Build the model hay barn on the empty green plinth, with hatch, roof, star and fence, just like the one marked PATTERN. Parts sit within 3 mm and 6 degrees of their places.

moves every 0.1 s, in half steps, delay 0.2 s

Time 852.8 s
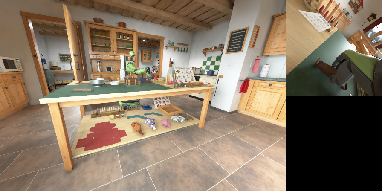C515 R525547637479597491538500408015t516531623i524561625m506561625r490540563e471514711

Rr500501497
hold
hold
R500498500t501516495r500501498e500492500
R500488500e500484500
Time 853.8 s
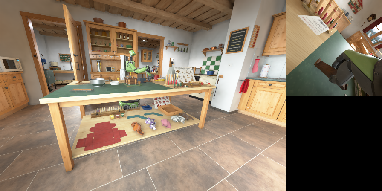C515 R525542637479597491538500408015t515530624i523560625m506560625r490542556e471510711

R498448499e501450498
R498454499e501452498
R500460500e501454498
R500460500e500454500
R500458500e500454500
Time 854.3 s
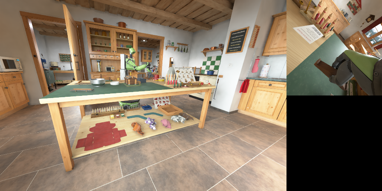C515 R525529637479597491538500408015t515530624i523560625m506560625r490543556e471498710

R500458500e501454498
R500460500e501454498
R500458500e500454500
R500460500e500456500
R500462500e500456500
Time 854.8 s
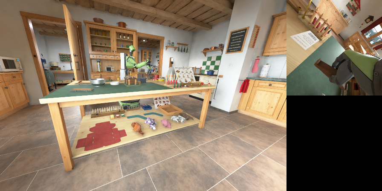C515 R525516637479597491538500408015t515530624i523560625m506560625r490543556e471484710

R500460500e500454500
R500456500e501452498
R500456500e501454498
R500460500e501456498
R500462500e500456500
